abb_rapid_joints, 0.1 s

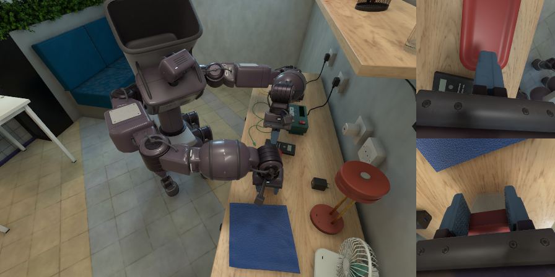R joints 133 29 -77 59 92 -83 -76, 846 101 60, 3 14 -99, -70 -70 -12, 49. L joints 99 82 -35 116 -92 79 14, 737 212 154, 33 -33 -88, -71 -71 0, 0. Torso joints 43. Camera 1080 -229 683, -64 31 -70, 48 87 -6
T_ROB_R: MoveAbsJ [132.9,29.0,-77.4,58.9,92.5,-82.5,-76.5], vmax, fine, tool0;
T_ROB_R: g_MoveTo 49.1;
T_ROB_L: MoveAbsJ [99.1,81.8,-35.3,116.5,-91.8,79.3,13.8], vmax, fine, tool0;
T_ROB_L: g_MoveTo 0.0;
Set_torso [43.1];

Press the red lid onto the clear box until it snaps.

T_ROB_R: MoveAbsJ [133.0,28.2,-77.4,57.5,92.2,-82.4,-77.1], vmax, fine, tool0;
T_ROB_R: g_MoveTo 43.7;
T_ROB_L: g_MoveTo 1.2;
